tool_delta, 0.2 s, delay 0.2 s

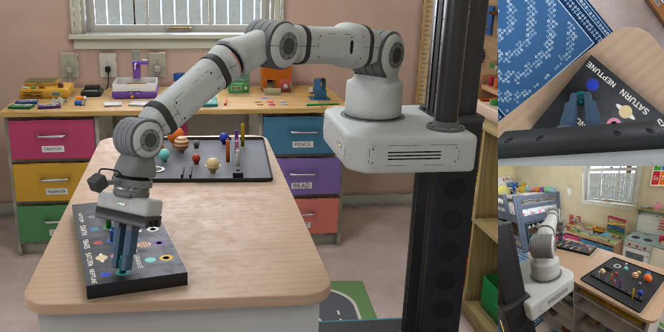R -223 507 1044, -13 96 -25, -88 0 47, 10. Base. Camera 553, 0 30 95, 100 -1 0

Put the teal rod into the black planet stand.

R500500500500500500513 B500500500
